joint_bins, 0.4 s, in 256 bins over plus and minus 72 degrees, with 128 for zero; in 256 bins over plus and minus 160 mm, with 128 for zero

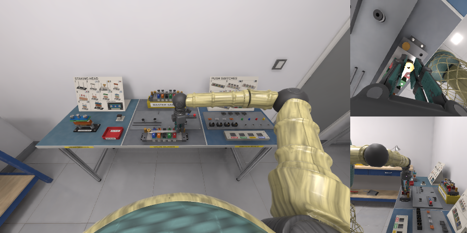R joints 94 45 79 116 -92 -81 153, 653 -132 82, 1 0 -100, -99 -13 -1, 20. Torso joints 678. Head -10 42. Camera 133 -15 675, 73 -13 -67, -17 -99 0

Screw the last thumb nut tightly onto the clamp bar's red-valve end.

129 128 127 128 128 128 140 79 127 128 128
